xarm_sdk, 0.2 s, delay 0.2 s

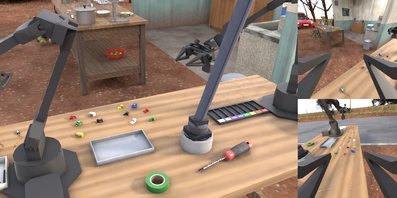R 309 -115 960, -15 95 -29, 99 15 -2, 66. L 258 534 1040, 77 -60 -24, -63 -78 -6, 66. Camera -606 426 1365, 81 -35 -48, -39 -92 0
right.set_servo_cartesian([309.2, -115.3, 959.6, -176.4, -73.3, 95.2])
right.set_gripper_position(850)
left.set_servo_cartesian([257.6, 534.4, 1039.5, -165.4, -75.8, -53.1])
left.set_gripper_position(850)

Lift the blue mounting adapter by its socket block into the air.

right.set_servo_cartesian([310.3, -114.2, 958.3, -177.4, -72.6, 96.6])
left.set_servo_cartesian([257.3, 531.3, 1038.6, -165.0, -75.0, -54.0])
left.set_gripper_position(644)
